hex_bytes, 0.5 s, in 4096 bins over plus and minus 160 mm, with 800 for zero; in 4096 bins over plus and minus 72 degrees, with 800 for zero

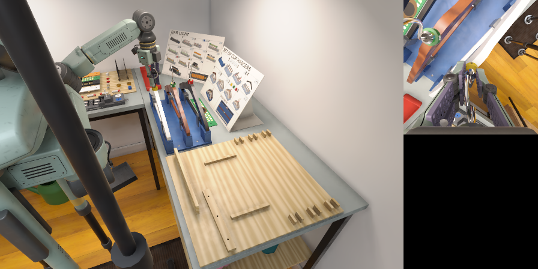R -222 442 918, 0 100 0, -46 0 -89, 16. Base. Camera 681, -2 63 77, 100 3 0

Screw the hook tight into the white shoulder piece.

808801803807806E41FFD800800800
